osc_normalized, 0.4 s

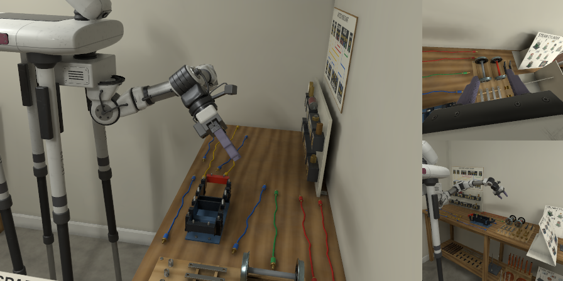R 741 -412 335, 64 -39 -66, -3 -87 48, 60. Base. Camera 816 -1285 717, -14 92 -37, 99 17 4

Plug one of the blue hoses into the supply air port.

[0.000, 0.000, 0.000, 0.000, 0.000, 0.000, -0.10, 0.181, 0.436, -0.001]
